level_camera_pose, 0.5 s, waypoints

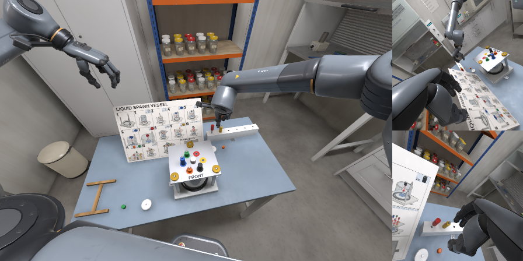R 116 469 480, 1 100 -2, 38 1 93, 39, tips 16 19 124, 26 74 124, 6 74 125, -13 41 66. L -330 259 461, 0 100 0, -99 0 -17, 40, tips 16 -18 123, 26 -75 125, 6 -75 125, -13 -40 67. Base. Head 10 48. Camera 670, 0 74 67, 100 0 0
R529617370501600498538501593039t500500500i500500500m500500500r500500500 L418565365500600500401500483040t500500500i500500500m500500500r500500500 B500500500 E500500

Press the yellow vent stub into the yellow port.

R535630385500600500532500595039r500500499 L417565365500600500401500483040t500501500
